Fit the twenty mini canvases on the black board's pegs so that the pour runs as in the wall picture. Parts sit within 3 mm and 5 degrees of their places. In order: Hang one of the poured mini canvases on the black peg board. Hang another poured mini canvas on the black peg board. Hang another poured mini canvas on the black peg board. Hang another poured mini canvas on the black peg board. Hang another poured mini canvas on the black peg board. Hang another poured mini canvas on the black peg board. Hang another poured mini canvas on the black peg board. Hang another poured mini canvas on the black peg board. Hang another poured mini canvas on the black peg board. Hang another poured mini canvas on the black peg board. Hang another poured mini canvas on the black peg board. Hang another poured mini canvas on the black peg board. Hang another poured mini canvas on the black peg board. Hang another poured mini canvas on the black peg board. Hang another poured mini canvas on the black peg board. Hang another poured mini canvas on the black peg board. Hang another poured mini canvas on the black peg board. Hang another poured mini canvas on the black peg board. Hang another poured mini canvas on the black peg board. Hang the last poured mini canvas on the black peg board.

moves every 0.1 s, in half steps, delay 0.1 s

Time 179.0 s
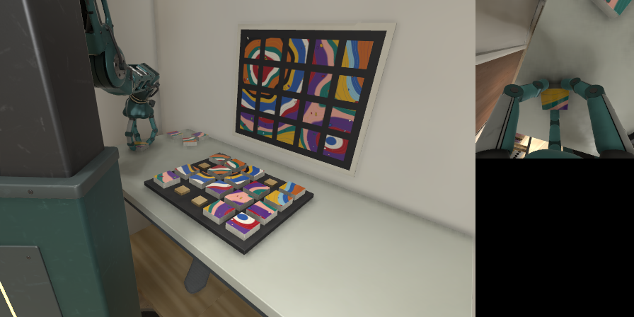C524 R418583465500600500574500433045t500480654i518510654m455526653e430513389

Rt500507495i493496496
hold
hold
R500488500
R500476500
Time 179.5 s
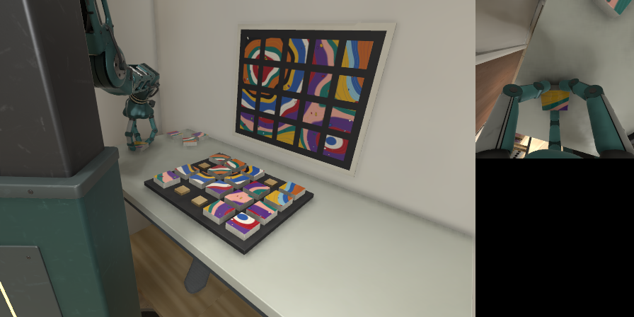C524 R418583465500600500574500433042t500482651i515509652m454527653e430513389

R505462497500496500500
R510456488500490500500
R528452468500474500500
R546456449500456500500
R556472435500444500500
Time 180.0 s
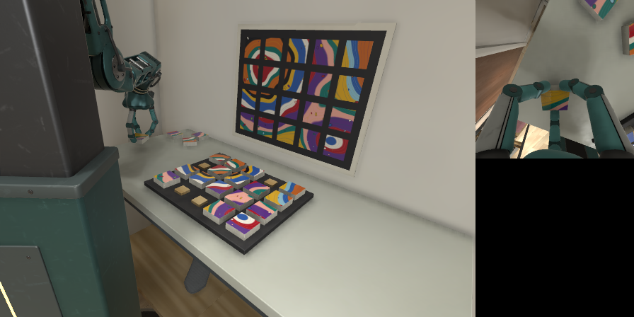C524 R421574462500600500580500440042t500483651i515509652m454527653e430513385

R560486427498438500500
R560496423498436500500
R560498423502436498500
R564500428512444492500
R566502437523452484500
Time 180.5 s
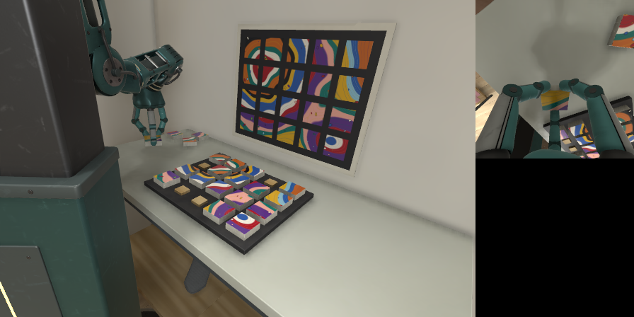C524 R436569443500600502600500491042t500483651i515509652m454527653e432514378

R563504440529458475500
R561504442528458468500
R555504441520454465500
R551504440511450461500
R543504439503448462500
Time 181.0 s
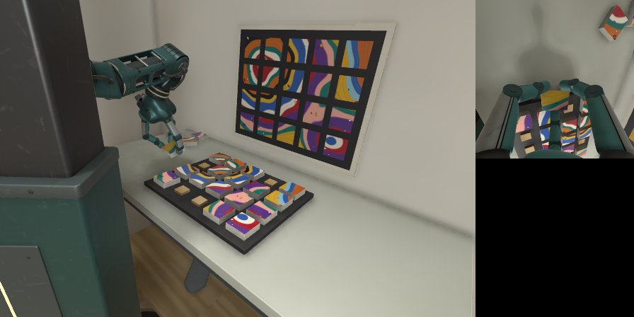C524 R453570427516595527592476530042t500483651i515509652m454527653e425515361

R539504438494444464500
R535504439487440469500
R531502439481440472500
R529502438476440477500
R531502440471440481500
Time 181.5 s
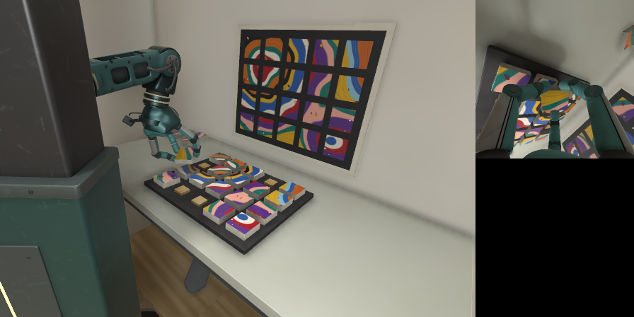C524 R463570411526590534555457572042t500483651i515509652m454527653e416512353

R533502439468442488500
R535500437465446494500
R537500431463452504500
R535498427461456511500
R530498422464460518500
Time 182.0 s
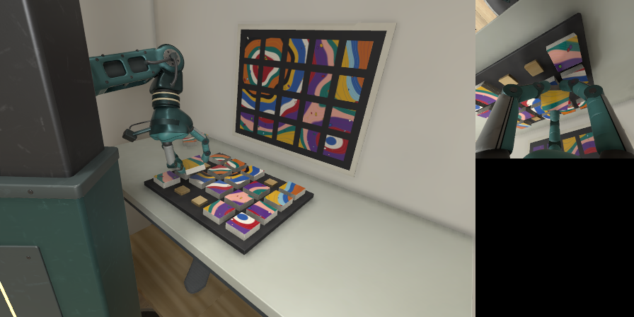C524 R471570394518596519508479597042t500483651i515509652m454527653e414512355

R528500422470464523500
R527508428479462517500
R529514440489462506500
R519518461496472501500
R510516479498484500500
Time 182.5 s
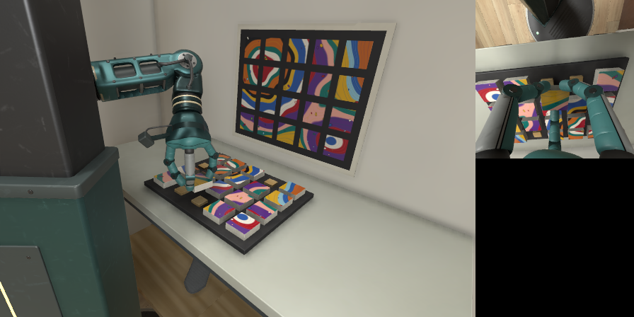C524 R478571374500600501475499597042t500483651i515509652m454527653e414513361

R503510492
R502504498
hold
hold
R500510498505498495500
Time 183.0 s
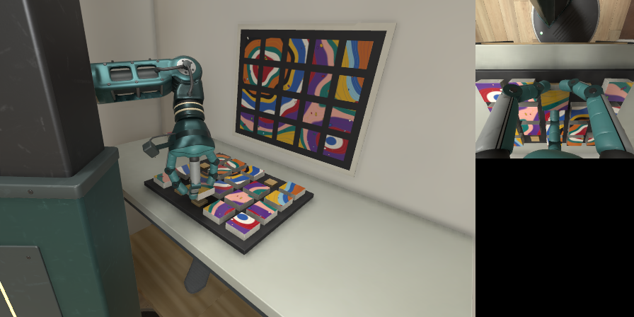C524 R479574372500600500468500595042t500483651i515509652m454527653e413513362

R499520494510498490500
R495524493512498490500
R496520497510498492500
R500516502505498495500
R502512500
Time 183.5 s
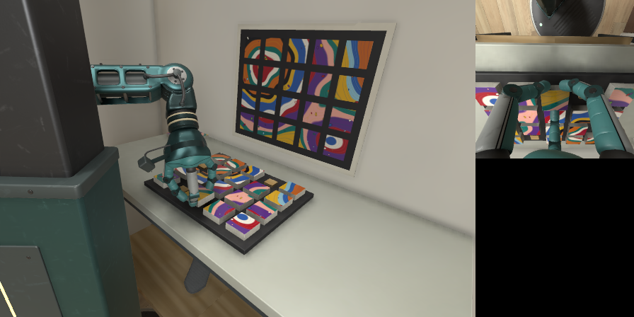C524 R479578371506600508467495594042t500483651i515509652m454527653e408512361

hold
R500502500
hold
hold
Rt500490500i506504499m496503500
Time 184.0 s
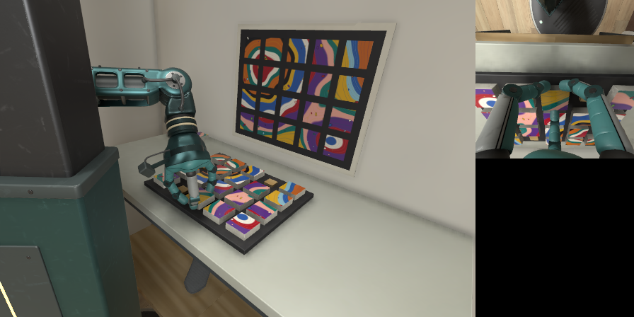C524 R479580371507599508466495594042t500483651i515509652m454527653e408512361

Rt500492499i506503499m493504500
Rt500493498m490506500
Rt500494500i507504500m495503500
Rt500498501i505503501m498501499
Rt500500502i503502501m499500499
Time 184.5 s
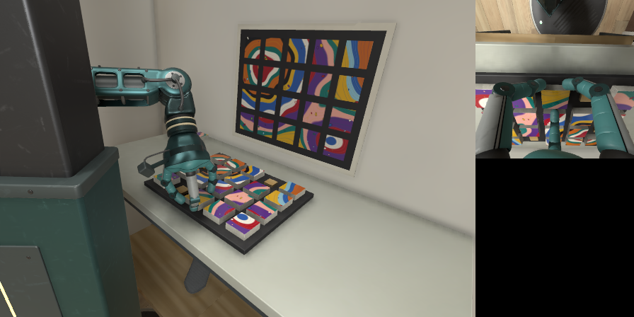C524 R479580371507599508466495594056t500474649i521512651m449529653e407512361

Ri500500501m501500498
Rm502499499
Rt500501500m502499500
Rt500500501m501500501
Rt500499501m500500501
hold
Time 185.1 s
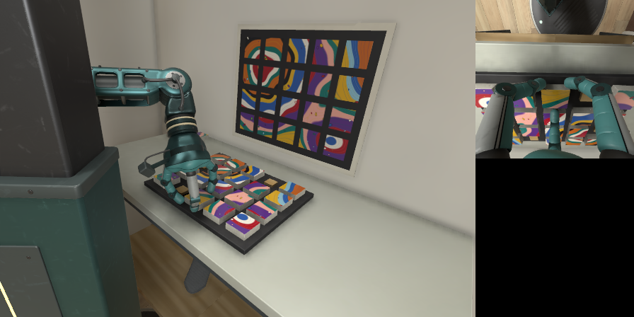C524 R479580371507599508466495594057t500474652i524514652m451528652e408512361

R500498500
R500488500
R498478502
R497468508500506500500
R495464519502514502500
R488468545502528502500
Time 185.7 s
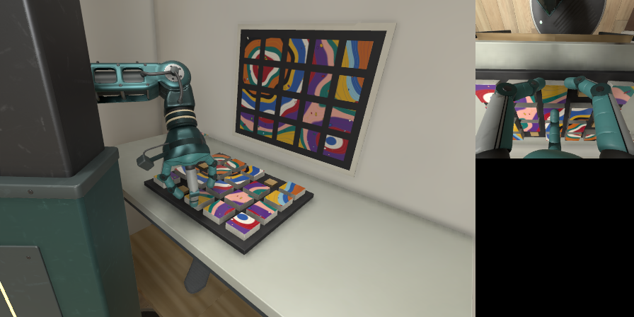C524 R479575372507599508468495595057t500473652i524514652m450529653e407512360

R482474568504540503500
R481486584513542496500
R484496591522540488500
R484502593529540485500
R482502590535542488500
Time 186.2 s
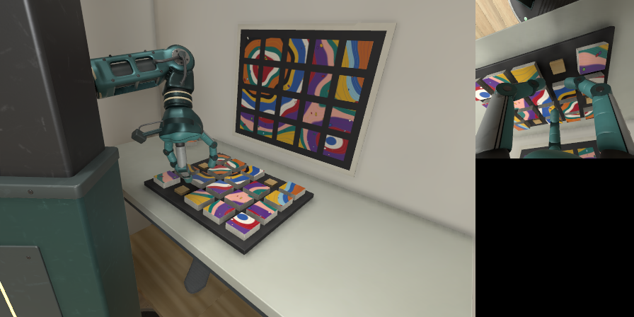C524 R475570389514598513499487599057t500473652i524514652m450529653e415513357

R480502588537546496500
R483502584538550503500
R485502585535554510500
R485502583532556516500
R484502580526558523500
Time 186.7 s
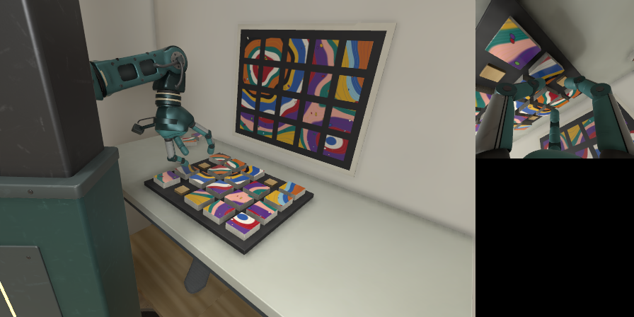C524 R471570413528590532539458582057t500473652i524514652m450529653e420514357

R482500580519560528500
R482500580513558531500
R477500581506556534500
R474500581498556536500
R470500580487552538500
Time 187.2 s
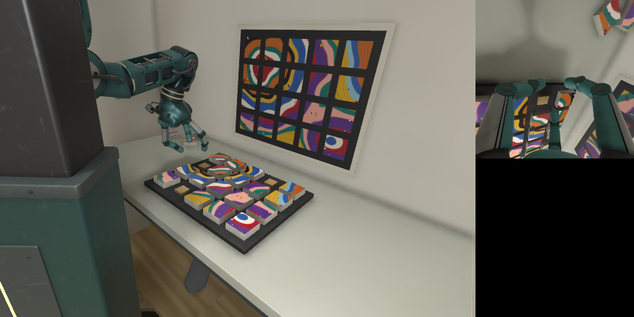C524 R466570434524592531583464543057t500473652i524514652m450529653e429515369

R464498579477548537500
R461496580472548534500
R462494587477552524500
R467496594485556516500
R468498598492560509500
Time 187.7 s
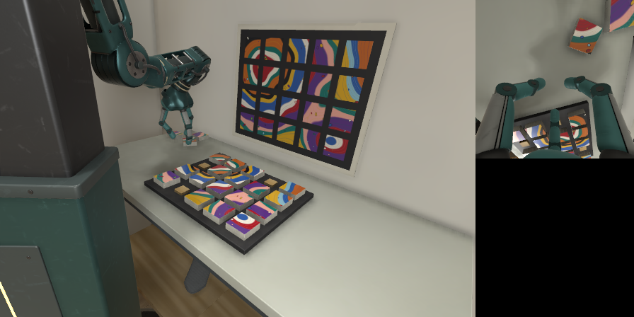C524 R456570455505600505600495502057t500473652i524514652m450529653e441511393

R472500601499564506500
R472502601502564502500
R475506597502562502500
R477516585502556500500
R484526568502546500500
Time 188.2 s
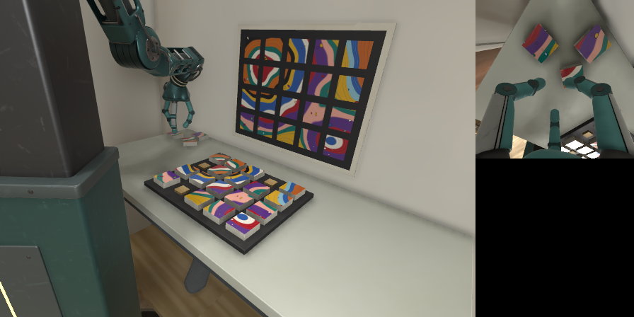C524 R448570481500600499585499448057t500473652i524514652m450529653e443503410

R491528539502526500500
R499522516502510498500
R502512502502504498500
hold
hold
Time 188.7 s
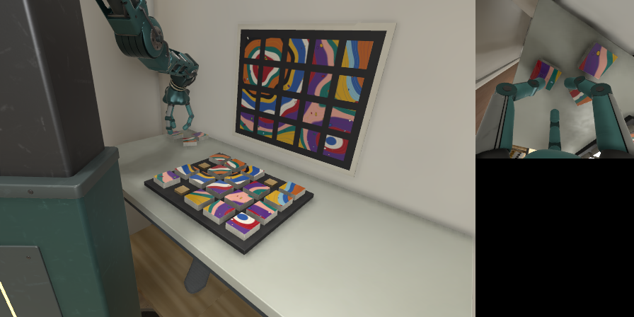C524 R445576491500600499571500430057t500473652i524514652m450529653e442498418

hold
Rt500487500i502501500m509495499
Rt500476502m515492500
Rt500475502
Rt500475500m512493501
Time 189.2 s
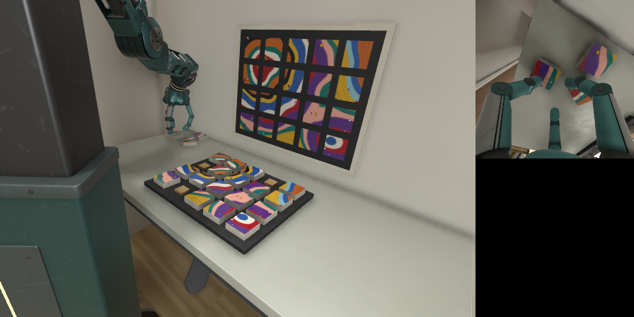C524 R445576491500600500571500430061t500462653i525514652m457525652e442499417

Rm512493500
Rm510494500
hold
hold
hold
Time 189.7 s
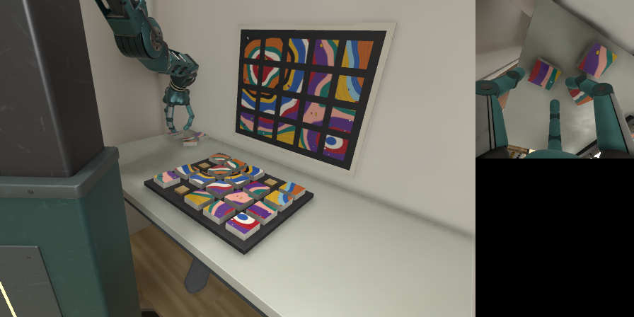C524 R445576491500600500571500430065t500437653i525515652m474515653e442499417

R500510502
R500520502500498500500
R500526502
R500526500
R500522500
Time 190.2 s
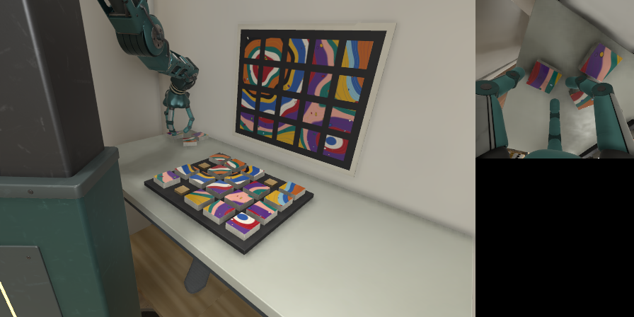C524 R445579491500600500572500430064t500437653i525515652m475515653e442497420

R500518498
R500510500
hold
hold
hold
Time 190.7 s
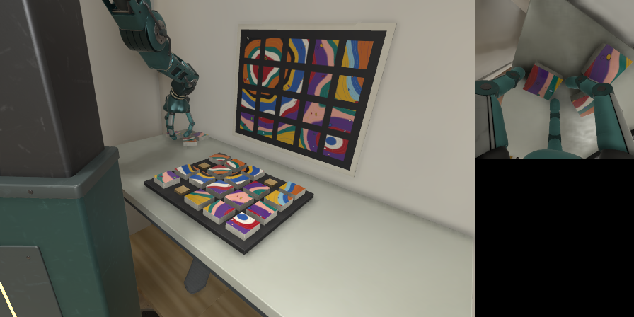C524 R445583491500600500572500430064t500437653i525515652m475515653e443495422

Rt500511500i493496501m507496500
hold
Ri493496500m507496500
hold
Rt500503499i496498498m504498499
Rt500504499i495497498m505497498
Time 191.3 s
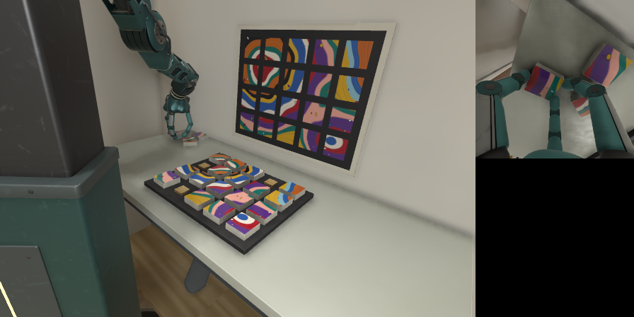C524 R445583491500600500572500430048t500446653i519511653m481511653e443495422

Rt500506499i494497498m506496498
Rt500507499i494497498m506496497
Rt500508500
Rt500509500i496498499
hold
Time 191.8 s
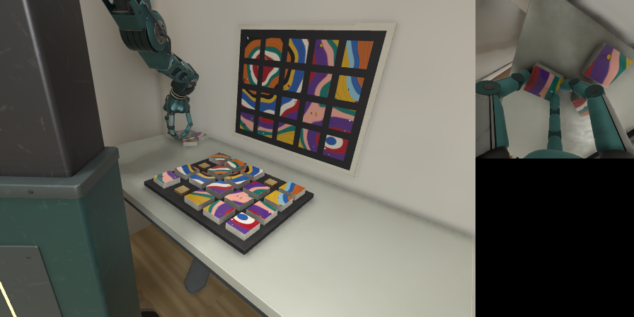C524 R445583491500600500572500430043t500447652i516509652m484509652e443495422

hold
R500488500
R500476500
R499468496500502500500
R502462490500504500500
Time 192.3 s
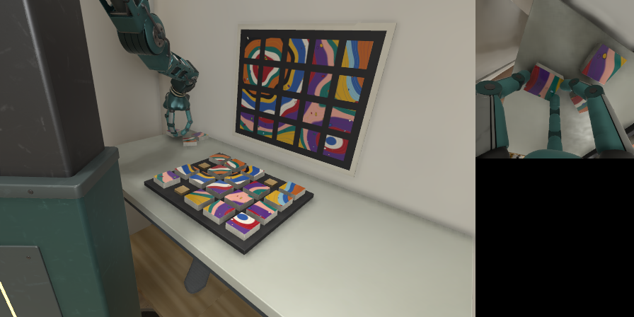C524 R445580491500600500572500430043t500447652i516509653m484509652e443497420

R506458468500512500500
R512456445500522500500
R517468414500534500500
R521482392500542500500
R524494378498548500500
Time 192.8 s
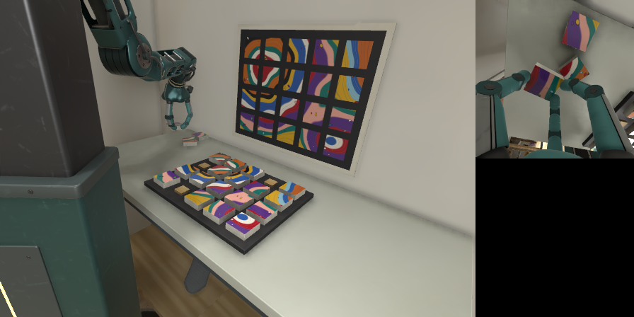C524 R448570477500600501557500418043t500447653i516509653m484509652e439508402

R526498377498550500500
R526500377500552500500
R527502373500552500500
R527502373498552500500
R527502373498552500500
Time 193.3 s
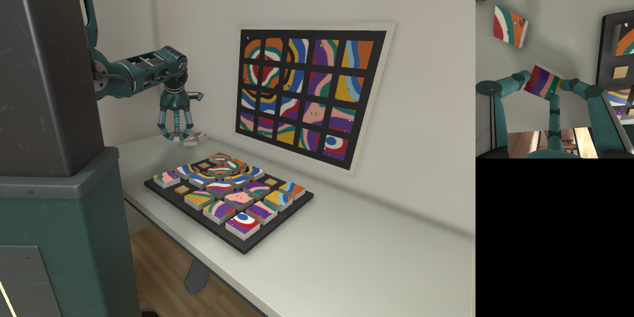C524 R455569444500600501514501401043t500447653i516509653m484509652e429515369

R528502375498552500500
R528502375498550500500
R526502375498550500500
R526504379498548498500
R525504385498546498500
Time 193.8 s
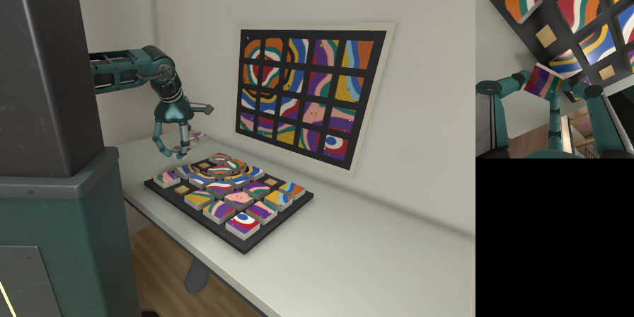C524 R462569410499600501467501406043t500447653i516509653m484509652e410510349

R521504390498544500500
R519510404498538500500
R517516418496532499500
R512520443496522499500
R508520469498512500500
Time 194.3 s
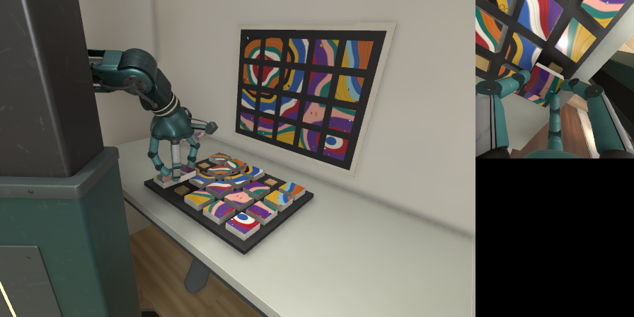C524 R466572385500600501436500423043t500447653i516509653m484509652e390506364

R504514487
hold
hold
hold
R498510500505500495500
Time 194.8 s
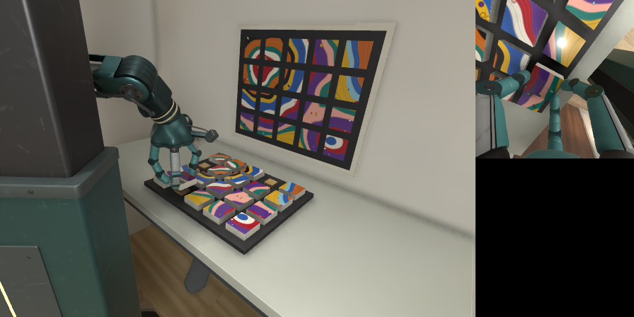C524 R467574382500600500434500425043t500447653i516509653m484509652e390506368

R496518499510500490500
R496522499512502490500
R498520500510502492500
R498518498
R500512500
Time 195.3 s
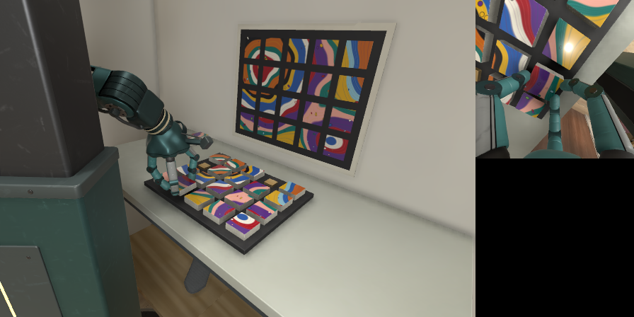C524 R467579382507599508434511426043t500447653i516509653m484509652e389504376

R502506500
hold
hold
hold
Rt500493500i506503499m494503499
R500500500t500490500
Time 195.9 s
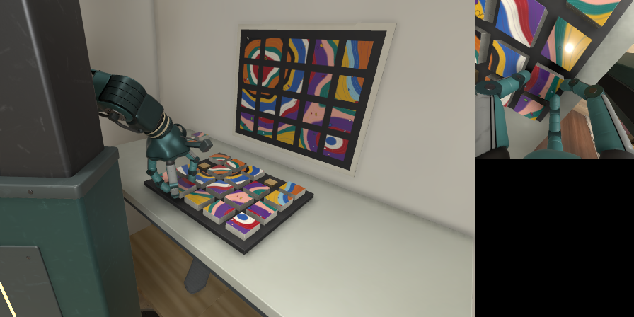C524 R467580382507599508434511426043t500447653i516509653m484509652e389505376

Rt500487499
Rt500493499i506504500m493504500
Rt500495499i503502501m496503501
Rt500499499i501501501
Rt500502500m500500501
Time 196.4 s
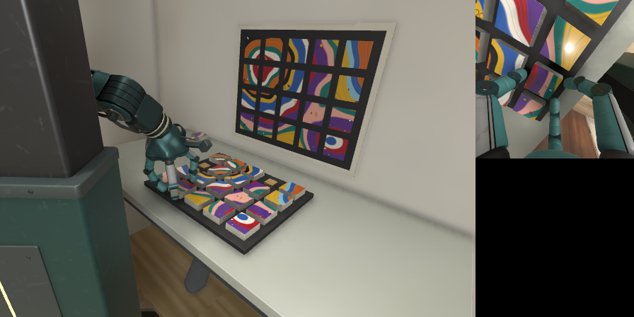C524 R466580382507599508434511426059t500440652i523514652m476514651e389504376

Rt500504500
Rt500506501
Rt500504501
Rt500500501
Rt500498500
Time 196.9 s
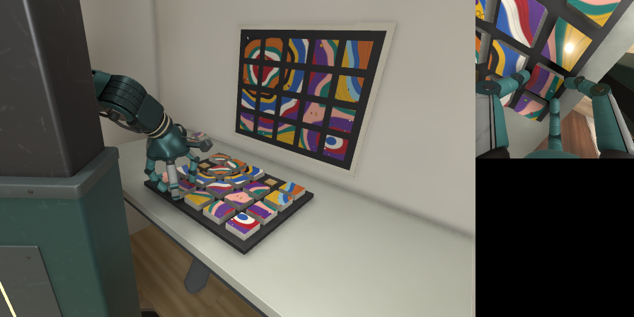C524 R467580382507599508434511426055t500446652i523513653m476514652e389505376

R500498500t500497500
R500490500t500499500
R500478502
R499468508500498500500
R498464520500494500500
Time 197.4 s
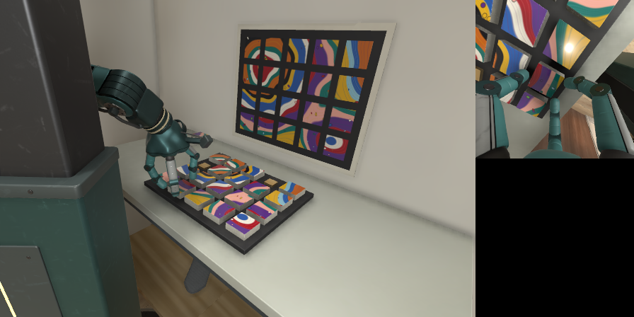C524 R467577383507599508434511426057t500444653i523513653m476514652e388504376

R497468540498486500500
R496474558496480499500
R495484572498476500500
R498492581498476500500
R496498593498470502500i501500500
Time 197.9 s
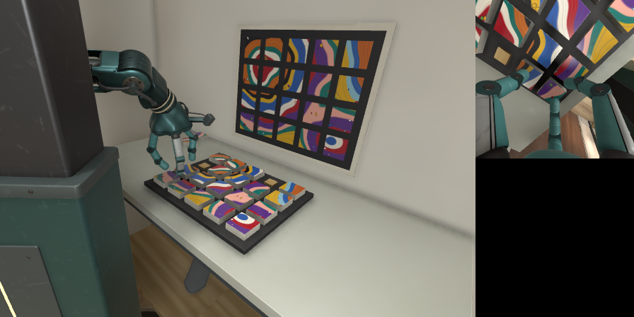C524 R466570396506600507446509416057t500444653i523513653m476514652e390504357

R493500606496464501500
R492500614496464501500
R489500618498464502500
R489498620498464502500
R489498620496464501500
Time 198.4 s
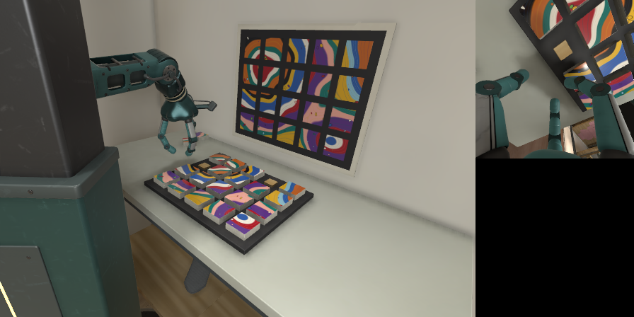C524 R464570425504600504475505403057t500444653i524514653m476514652e415512351

R489498620497462504500
R489500618497462504500
R491502618498462502500
R492504616498464502500
R494510603499468504500
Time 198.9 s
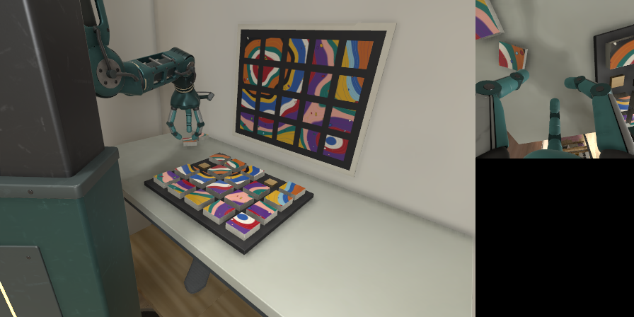C524 R461570457502600501510501400057t500444653i524514653m476514652e433515376

R493520584499472504500
R496526554500482502500
R500522524502492500500
R499516504
hold
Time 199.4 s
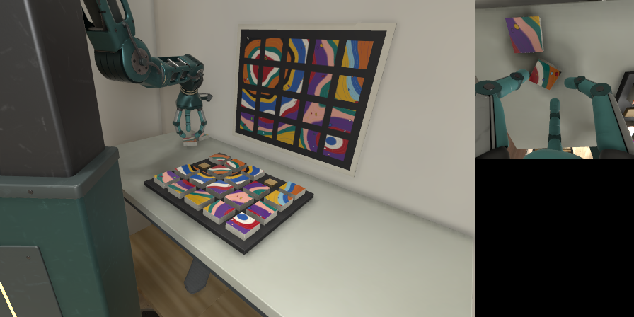C524 R461575473500600500527500404057t500444653i524514653m476514652e440510395

hold
hold
Rt500494500i502501500m499501501
Rt500493500
hold
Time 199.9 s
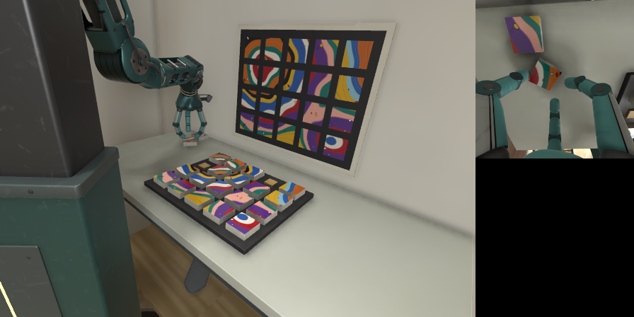C524 R460576473500600500527500404060t500441653i525514653m475514652e440510395

hold
hold
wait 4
R500510500
R500520500
R500526500
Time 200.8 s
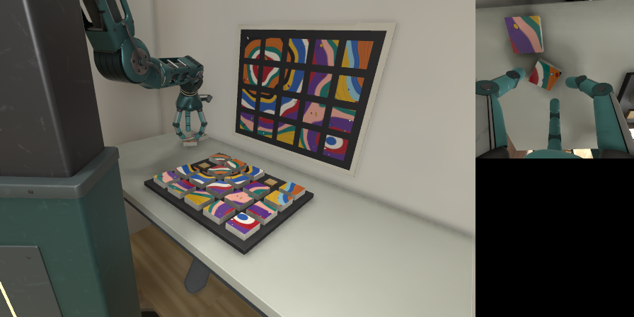C524 R460577473500600500527500404064t500437653i526515653m475515653e440510395

R500526500
R498524500
R498518500
R500510500
hold
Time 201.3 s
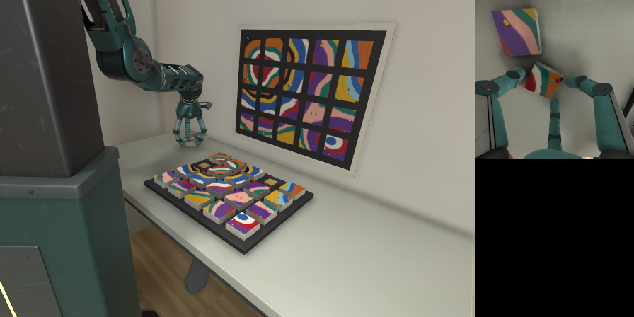C524 R460583473500600500527500404064t500437653i526515653m475515653e440510396

hold
hold
Rt500511500i493496500m507496500
hold
Ri493496500m507496500
hold
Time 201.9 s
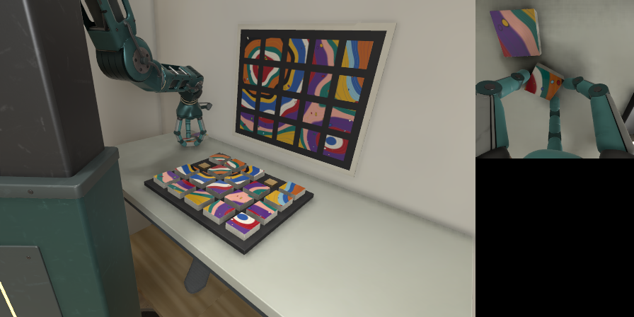C524 R460583473500600500527500404050t500446653i520512653m480512653e441510396

Rt500503499i496498499m504498499
Rt500504499i495497499m505497498
Rt500505498i493496498m506496497
Rt500506499i493496498m507496497
Rt500508499
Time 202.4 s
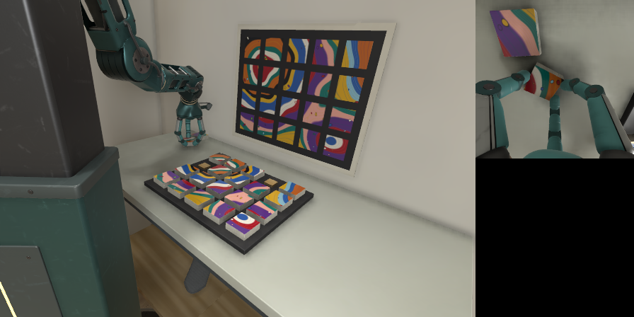C524 R460583473500600500527500404044t500446652i516509653m484509652e441510396

Rt500510500i496498498m504498498
hold
hold
R500488500
R500476498
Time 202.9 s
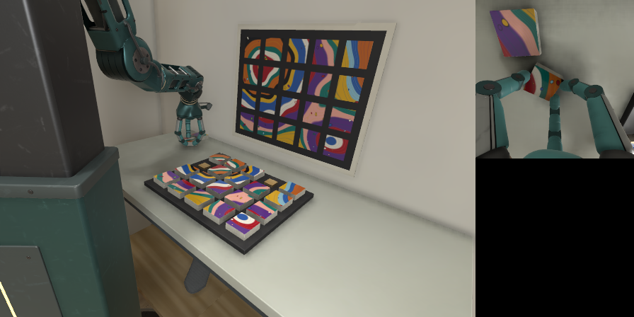C524 R460583473500600500527500404042t500447652i515509652m485509652e441510396

R501466496500492500500
R502460490498480500500
R505460483498460500500
R510466475500442500500
R513476472500428502500
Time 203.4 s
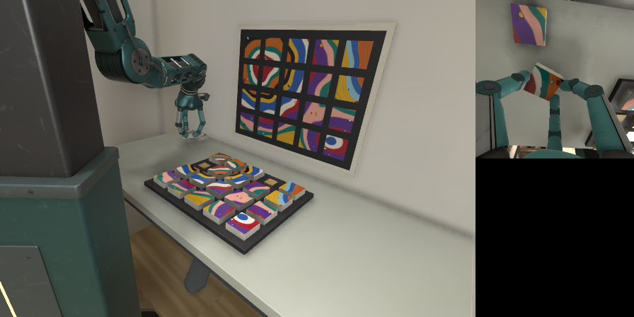C524 R461574470501600500547500411042t500447652i515509652m485509652e441510395

R512482468500424502500
R512486466500422500500
R512490466498422500500
R510490465498422500500
R512490468500424498500
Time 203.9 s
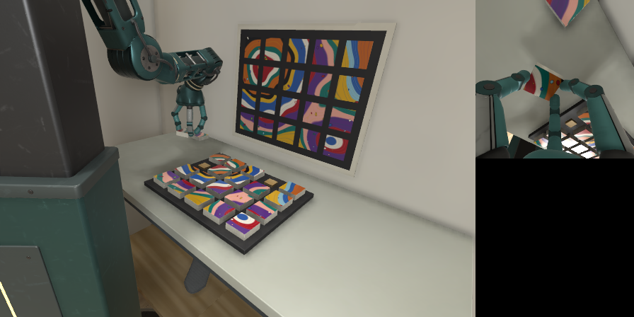C524 R464570461500600500593500463042t500447652i515509652m485509652e446508397

R518492479510428490500
R524496492522432481500
R526498501527436472500
R526498503528438466500
R523496498522438465500
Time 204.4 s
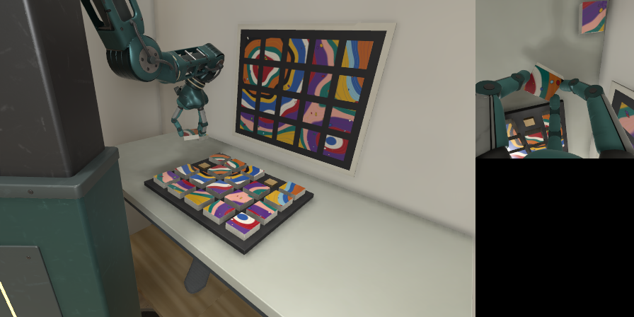C524 R470568458512597520595483524042t500447652i516509652m485509652e446509396

R521496494516436464500
R520498489508434465500
R517500485502432466500
R514500480496432467500
R510500475489432470500
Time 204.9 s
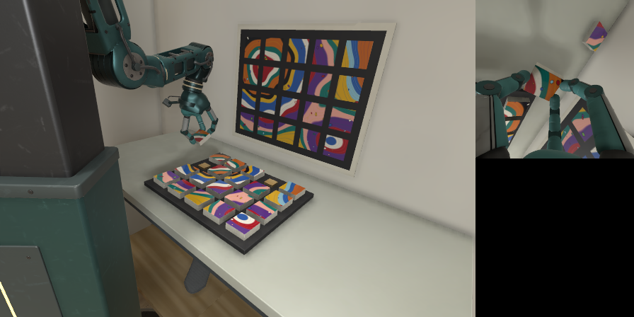C524 R476567456523589540555454570042t500447652i515509652m485509652e440512388

R509500471483432473500
R508500467478432476500
R503502462471434481500
R501504458466434484500
R498506453463436489500
